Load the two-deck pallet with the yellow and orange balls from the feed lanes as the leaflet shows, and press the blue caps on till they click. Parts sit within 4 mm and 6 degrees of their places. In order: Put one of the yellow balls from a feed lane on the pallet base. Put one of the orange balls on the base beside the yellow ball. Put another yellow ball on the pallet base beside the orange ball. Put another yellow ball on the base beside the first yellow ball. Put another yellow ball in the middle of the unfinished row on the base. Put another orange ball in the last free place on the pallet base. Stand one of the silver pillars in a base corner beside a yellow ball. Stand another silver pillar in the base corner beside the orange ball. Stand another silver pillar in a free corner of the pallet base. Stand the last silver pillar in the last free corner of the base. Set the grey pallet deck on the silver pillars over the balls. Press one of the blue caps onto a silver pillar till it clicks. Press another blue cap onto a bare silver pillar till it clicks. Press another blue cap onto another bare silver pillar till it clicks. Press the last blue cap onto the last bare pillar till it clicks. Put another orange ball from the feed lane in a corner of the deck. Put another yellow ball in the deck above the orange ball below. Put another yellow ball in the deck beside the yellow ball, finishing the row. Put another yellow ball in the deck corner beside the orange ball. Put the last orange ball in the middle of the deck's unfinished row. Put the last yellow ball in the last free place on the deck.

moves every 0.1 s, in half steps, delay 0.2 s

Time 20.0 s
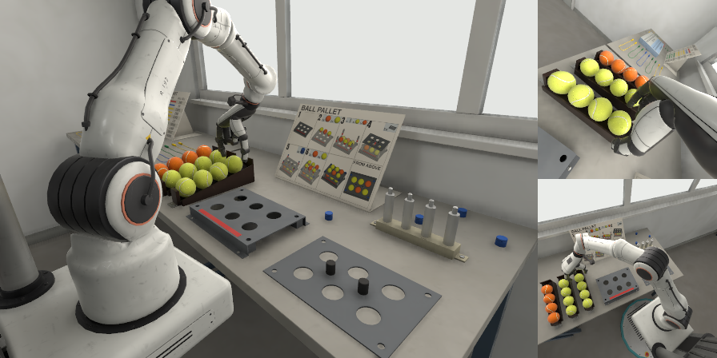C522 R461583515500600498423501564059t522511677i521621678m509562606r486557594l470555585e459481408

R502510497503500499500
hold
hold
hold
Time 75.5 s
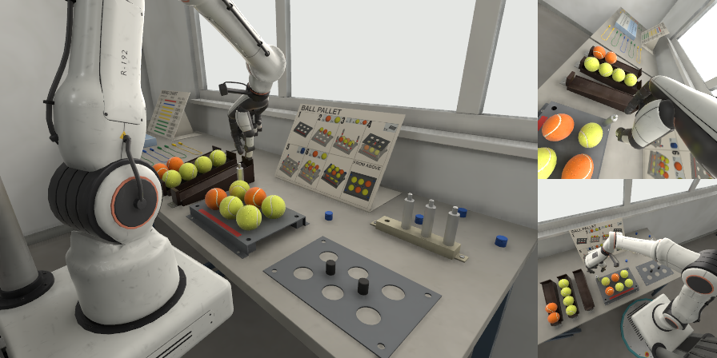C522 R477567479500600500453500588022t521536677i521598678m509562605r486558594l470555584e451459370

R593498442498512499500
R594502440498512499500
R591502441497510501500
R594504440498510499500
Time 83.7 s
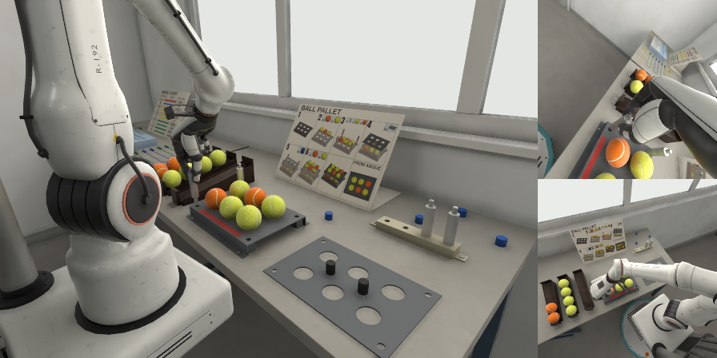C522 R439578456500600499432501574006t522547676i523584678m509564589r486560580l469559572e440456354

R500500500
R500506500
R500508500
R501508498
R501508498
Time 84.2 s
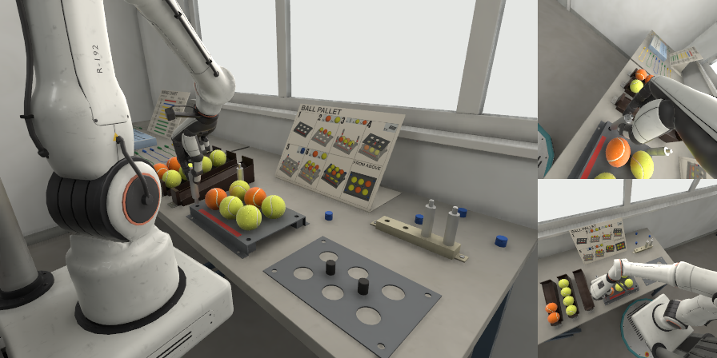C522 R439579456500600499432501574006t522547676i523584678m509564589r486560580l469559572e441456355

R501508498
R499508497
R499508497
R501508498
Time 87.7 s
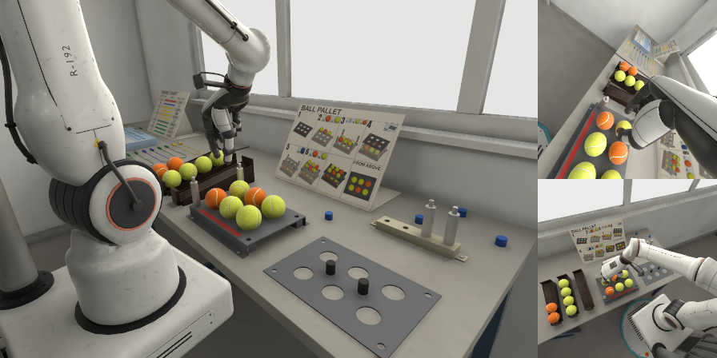C522 R469560447499600501444499583023t521536676i521598678m509562605r486557594l470556585e435456345

R606496462497514498500
R603498463497512498500
R605500464497512498500
R605502464497514498500
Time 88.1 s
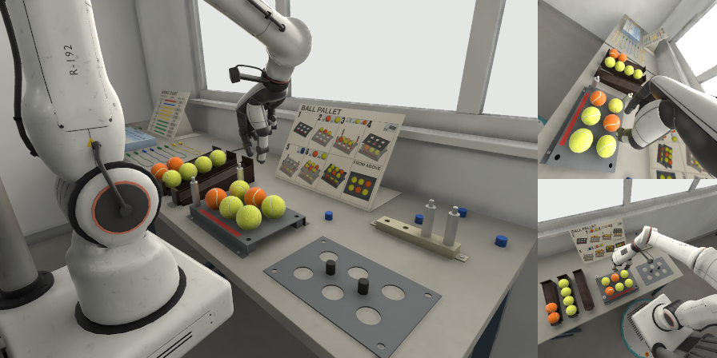C522 R489558440499600501452499588023t521536676i521598678m509562605r486557594l470556585e438456349

R605502464497514498500
R605502464499514497500
R605502464499512497500
R605502464497514498500
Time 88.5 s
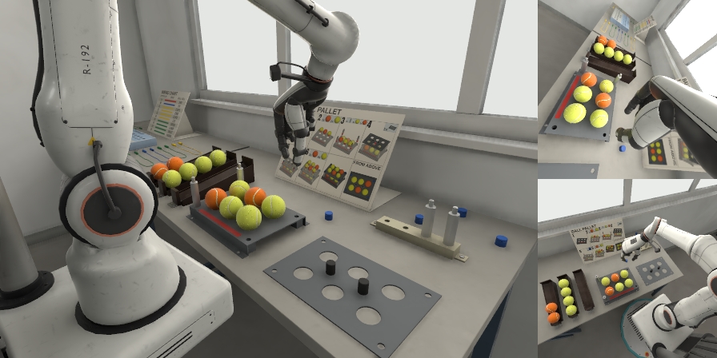C522 R515558432498600500462499593023t521536676i521598678m509562605r486557594l470556585e449457356

R605502464497514498500
R603504463499512497500
R606506462499514497500
R603508463499514497500
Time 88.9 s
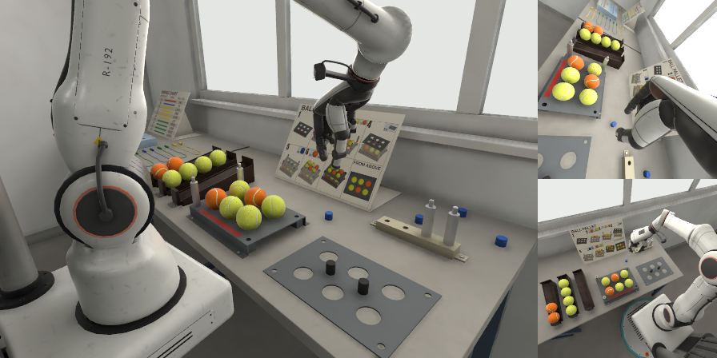C522 R538559425498600500472500596023t521536676i521598678m509562605r486557594l470556585e463460359

R602512465499514497500
R602518465499514497500
R599524465499514497500
R599528465499514497500
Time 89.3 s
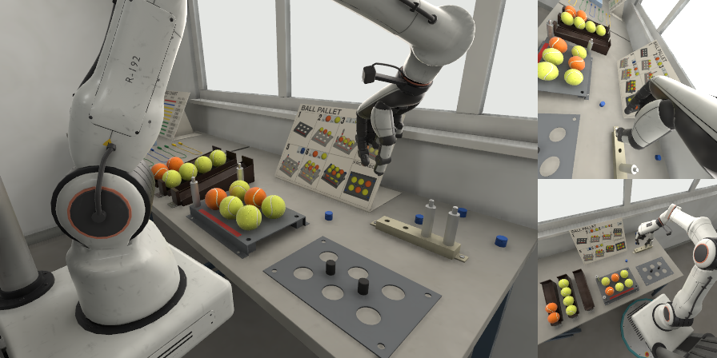C522 R558561418498600500481500598023t521536676i521598678m509562605r486557594l470556585e474464360

R590540469499512497500
R582552471500512496500
R561562477500510496500
R540564485500508496500
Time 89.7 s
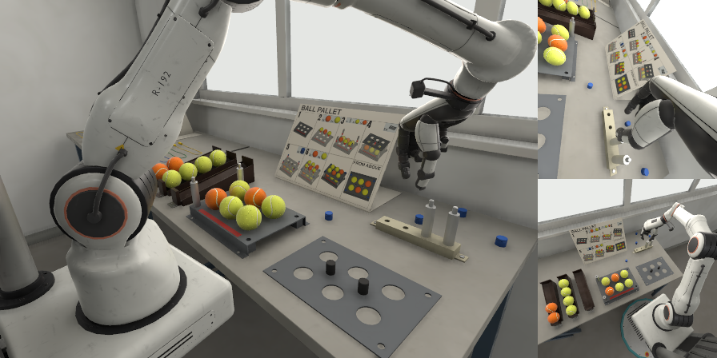C522 R581570411498600500492500600023t521536676i521598678m509562605r486557594l470556585e494476360

R521560492
R507552497499502497500
R498542499
R497526501
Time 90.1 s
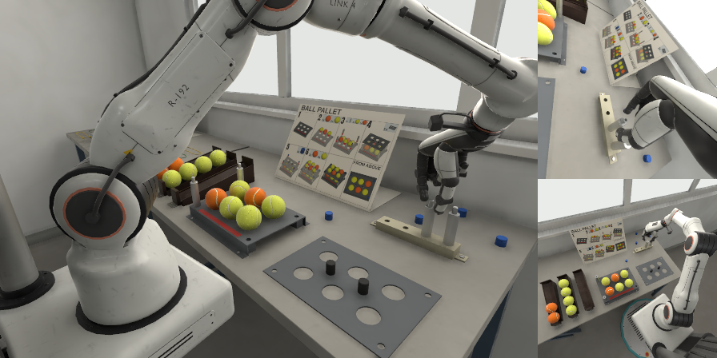C522 R588583409498600500495500600023t521536676i521598678m509562605r486557594l470556585e501482360

R497512501
R497502501501500498500
hold
R498498499
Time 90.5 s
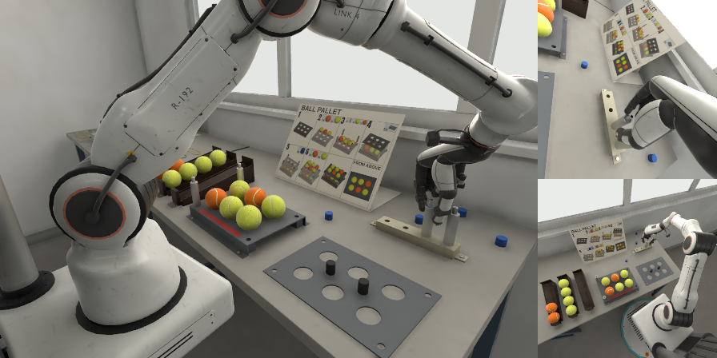C522 R588587409499600500495500600023t521536676i521598678m509562605r486557594l470556585e501482360

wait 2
R496498500
hold
R496496500
hold
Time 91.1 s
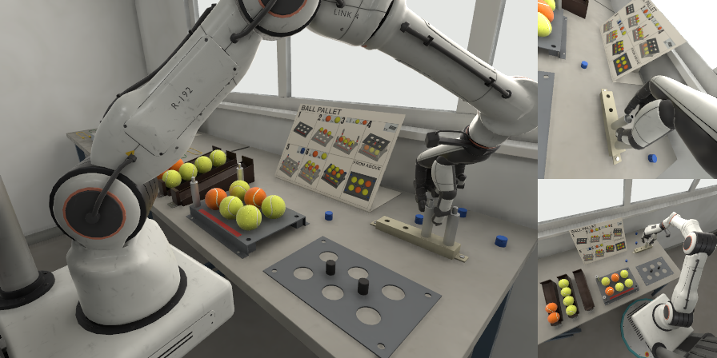C522 R588588409499600500495500600023t521536676i521598678m509562605r486557594l470556585e501482360

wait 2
Rt500505500i500495500
Rt500510500i501489500
Rt500511500i501488500
Rt500501500i500498500
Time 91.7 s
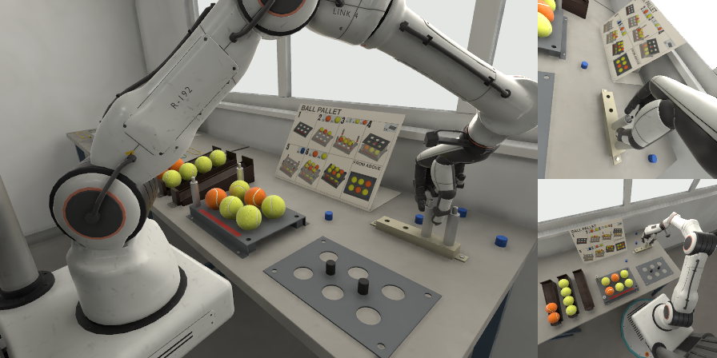C522 R587587409499600500495500600021t521537676i521597678m509562605r486557594l470556585e501482360

Rt500506498i500493498m500500498r500500498l500500498
Rt501513496i502487496m500499495r500500496l500500496
Rt501517495i502483495r500500496l501500496
Rm500500495r500500496l501501496
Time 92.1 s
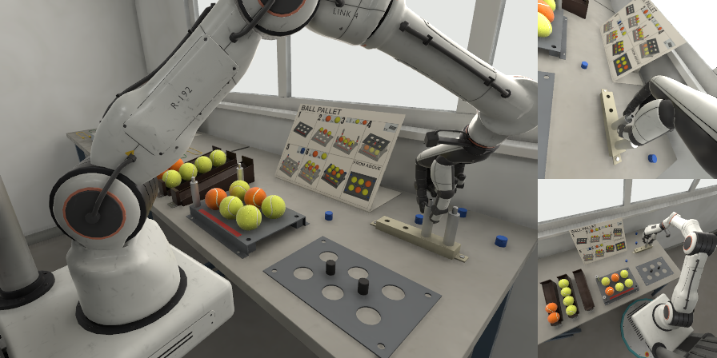C522 R587587409499600500495500600006t522546676i522585678m509562604r486557593l470556583e501482360

R498490499i502486495m500500495r500500496l501501496
R498476499r500500496
R489462503m500500496r499501496l500501497
R471452508m500500496r499501496l500501497
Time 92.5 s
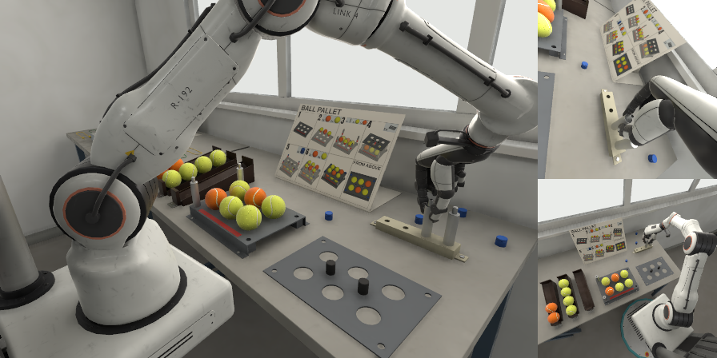C522 R587586409499600500495500600005t521547676i522584677m509562597r486557587l470557578e501482360

R449452518
R421462529m500500496r500501497l500501497
R403476534
R397484537m500501497r500502498l500501498
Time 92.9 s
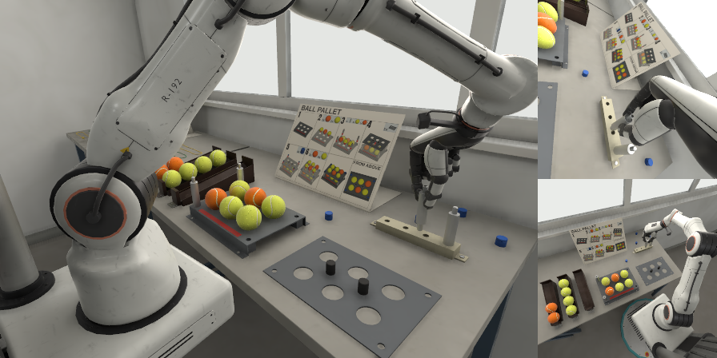C522 R582578411499600500495500600005t521547676i522584677m510562593r486558583l470558575e494476360

R395486536
R395490536
R395490536t502516496m499501499r499502499
R398492535
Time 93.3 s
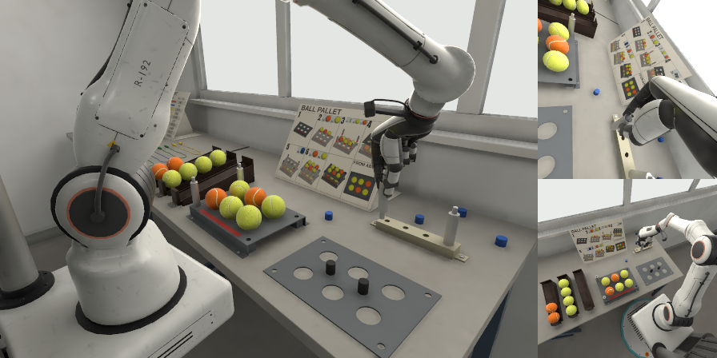C522 R557574419500600500496500600005t521547676i522584677m510563589r486560580l469559572e473463360

R397492537
R398496535
R403498534
R410500531
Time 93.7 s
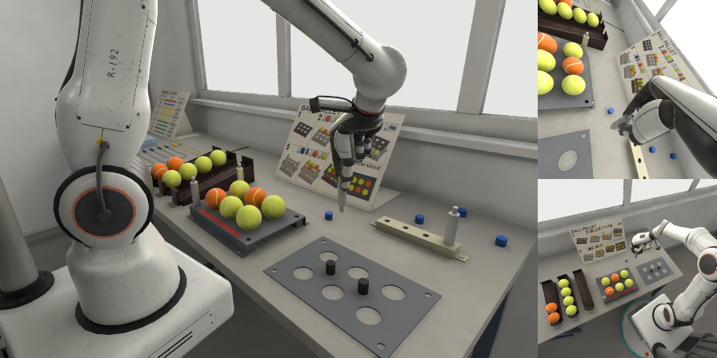C522 R534573427500600500496500600005t522548676i522585677m509564589r485561580l469559572e457458358

R422504527
R435512521
R458518514
R481518507
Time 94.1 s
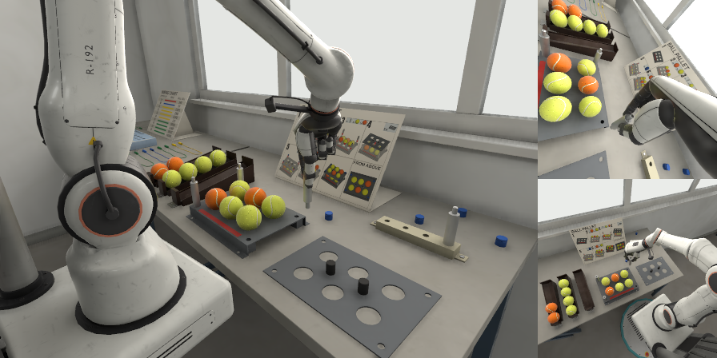C522 R516574433500600499496501600005t522548676i522585677m509564589r485561580l469559572e447456355

R494516501
hold
hold
hold
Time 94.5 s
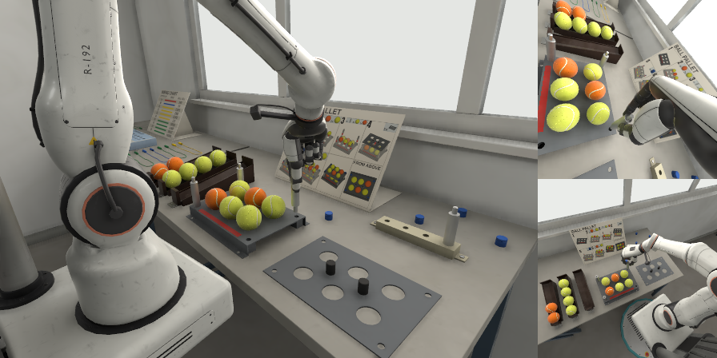C522 R511578435499600499495501600005t522548676i522585677m509564589r485561580l469559572e447457355

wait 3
R501500498
hold
hold
R500498500
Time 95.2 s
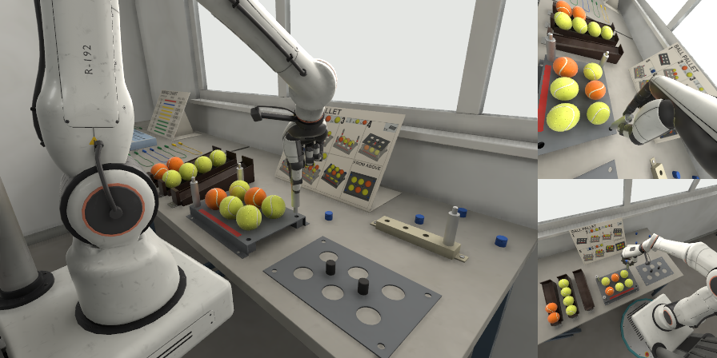C522 R512578435499600500495500600005t522548676i522585677m509564589r485561580l469559572e447457355

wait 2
R501502498
R501506498
R501508498
R499510497
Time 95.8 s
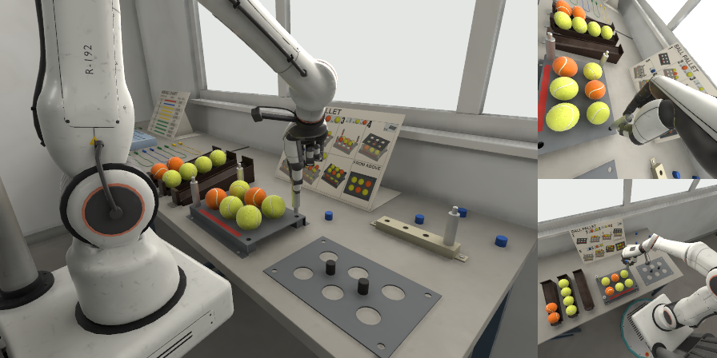C522 R512579435499600500495500600005t522548676i522585677m509564589r485561580l469559572e448457356

R499508497
R499508497
R500508500
R500508500
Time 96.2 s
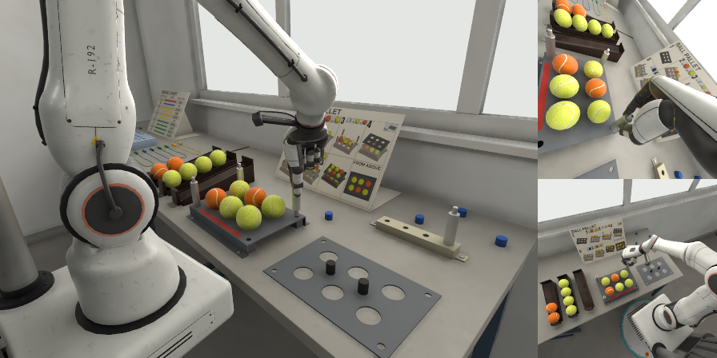C522 R512581435499600500495500600005t522548676i522585677m509564589r485561580l469559572e449457356

R498508499
R498508499
R499508497
R499508497
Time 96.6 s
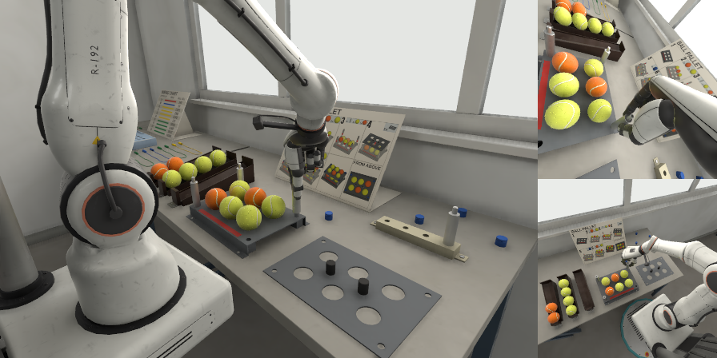C522 R512583435499600500495500600005t522548676i522585677m509564589r485561580l469559572e450457357

R498508499
R500508500
hold
hold
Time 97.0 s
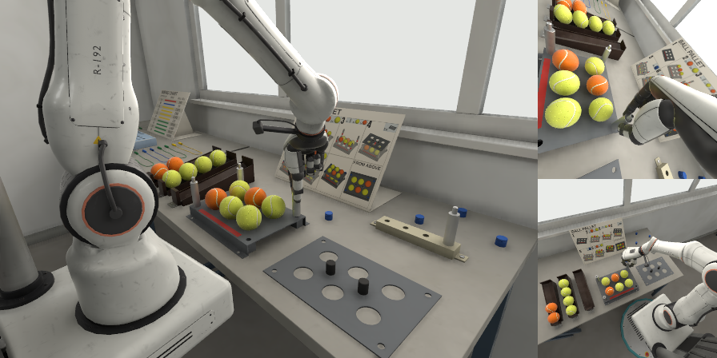C522 R512585435499600500495500600005t522548676i522585677m509564589r485561580l469559572e452457358

Rt500515495
hold
R498500499t500513496i502487496
Rt501505499i501495499
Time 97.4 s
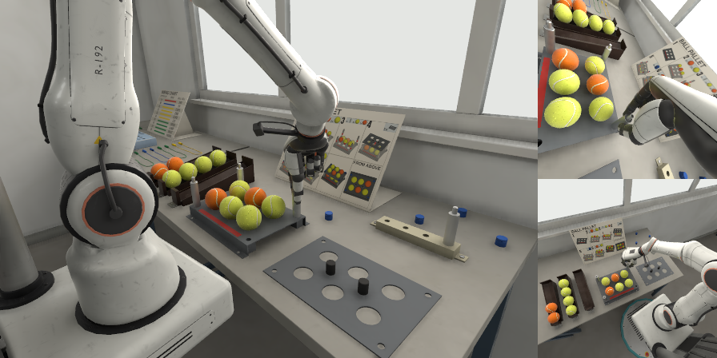C522 R512586435499600500495500600005t522548676i522585677m509564589r485561580l469559572e452457358

Rt501500500i500501500
Rt501499500
Rt500498500i499501500
Rt500498500i499502500
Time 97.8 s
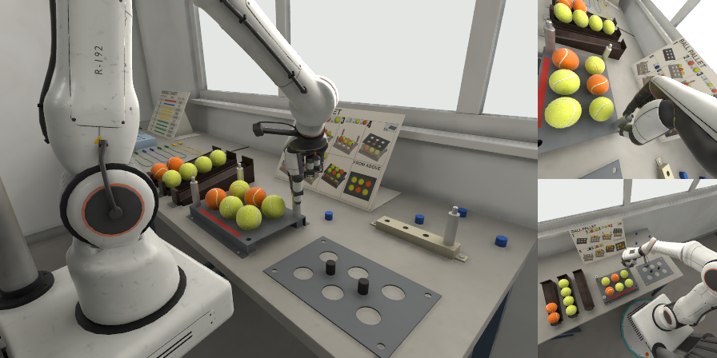C522 R512586435499600500495500600008t522546676i522587678m509564589r485561580l469559572e452457358

Rt500497500i499504500
Ri500503500
Rt500498500m500499503r500499502l500499502
Rt500498500i500501500r501500505l499499502
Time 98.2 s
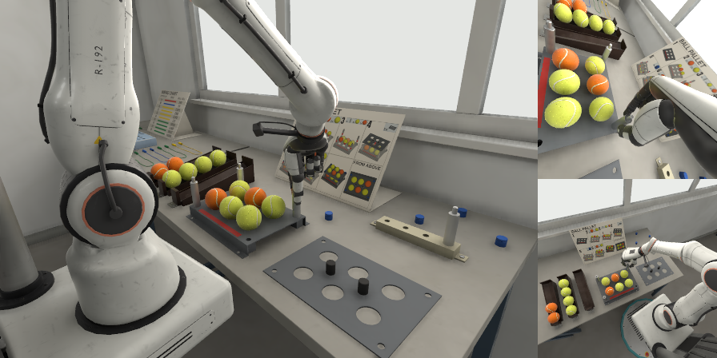C522 R512586435499600500495500600012t521543676i522590678m509564588r485561580l469559572e452457358

R501498498t500498500i500502500m500498510r501499506l500497507
R501486498t500494500i500506500m500499506r501495506l500499504
R500470500m500500509r500496506l502498507
R505450496i499503500m500500507r499499507l502499506
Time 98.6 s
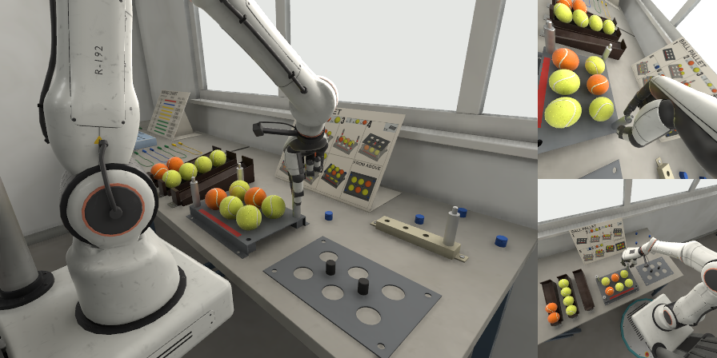C522 R512586435499600500495500600014t521541676i522592678m509562593r486560584l468557576e452457358

R512436491500496500500m500500507l502498504
R538432481500492500500l500500502
R566440470498490499500l500500501
R584458463499488502500
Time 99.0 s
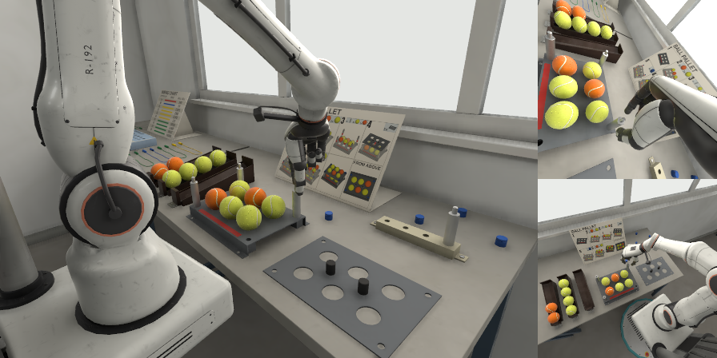C522 R514574434500600500493500600022t521536676i521598678m509561604r486557593l470555584e447456355

R595474458499486502500
R598484455497486501500
R598490455497486501500
R598492455497486501500
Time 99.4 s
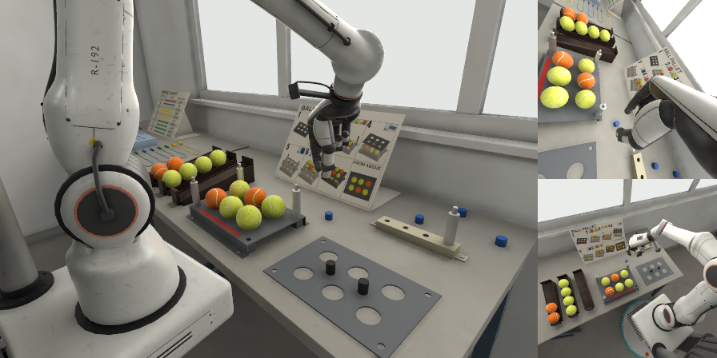C522 R533565426500600501484499599022t521536676i521598678m509561605r486557594l470555584e459459358

R598492455499486502500
R601490455498486499500
R598492455498486499500
R596492456498486499500
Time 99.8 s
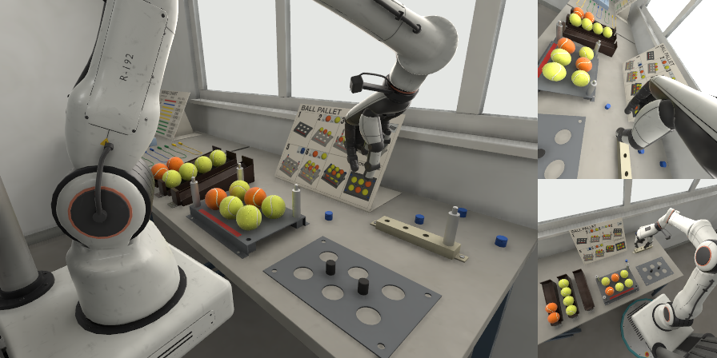C522 R555563417499600500473499596022t521536676i521598678m509561605r486557594l470555584e478466360

R596492456498488499500
R596500456498488499500
R595514458498486499500
R584538460498486499500
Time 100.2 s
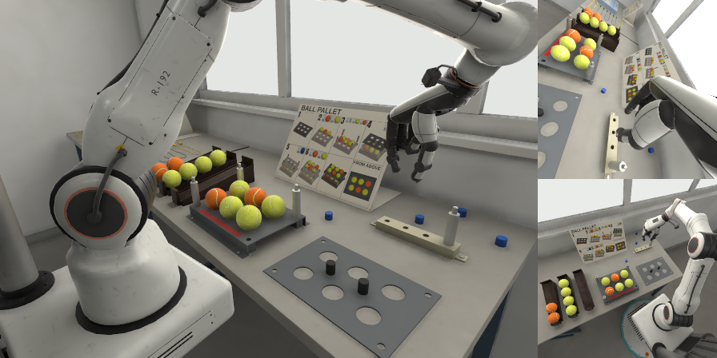C522 R577561407499600500463499593022t521536676i521598678m509561605r486557594l470555584e497479360

R567562468499490497500
R544576478499492497500
R524576489499494497500
R508564498499496497500
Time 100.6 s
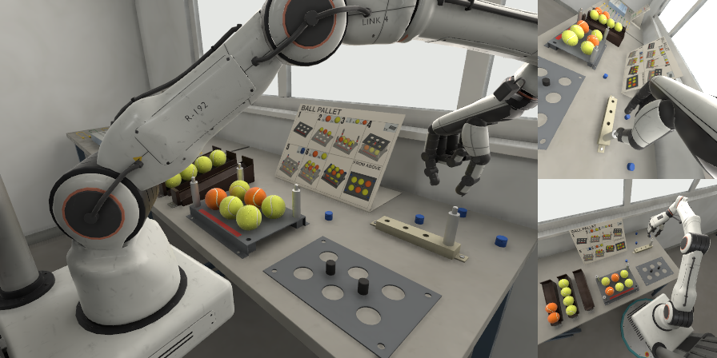C522 R592569401499600500456500590022t521536676i521598678m509561605r486557594l470555584e511493359

R500552500
R497538501
R498524499
R498512499
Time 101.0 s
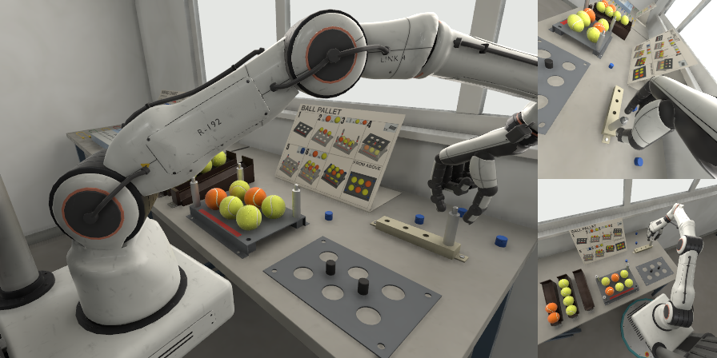C522 R596584399499600500453500588022t521536676i521598678m509561605r486557594l470555584e516501360

hold
hold
hold
hold
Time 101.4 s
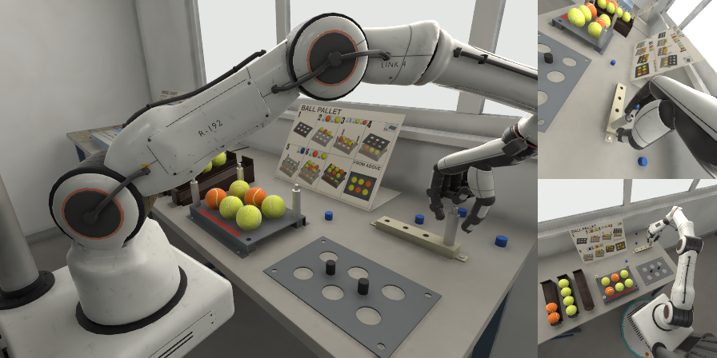C522 R596587399500600500453500588022t521536676i521598678m509561605r486557594l470555584e516502360

hold
R494496501
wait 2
R498498499
hold
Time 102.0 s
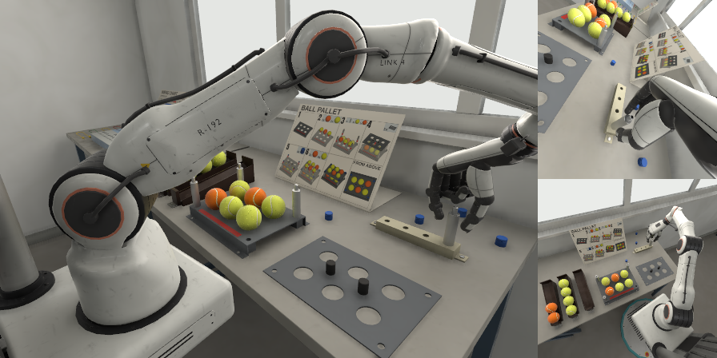C522 R596587399500600500453500588022t521536676i521598678m509561605r486557594l470555584e516501360

Rt500503500i500496500
Rt500509500i500490500
Rt500511500i501488500
Rt500510500i500494500
Rt500502500i501495500
Rt500499500i500497499
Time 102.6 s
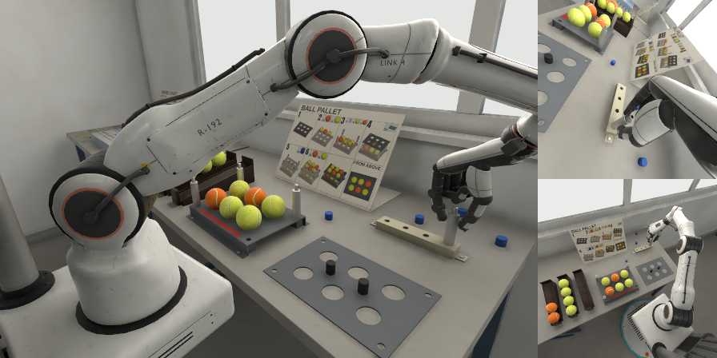C522 R596587399500600500453500588008t521545676i522587678m509562605r486557594l470555584e516501360

Rt501505498i502490497m500500497r500500498l501500498
Rt501514496i502486495m500499495r500500496l501501496
R497492501t501517495i502485495m500500495r500500496
R497478501i502485495m500500495r500500496l501501496
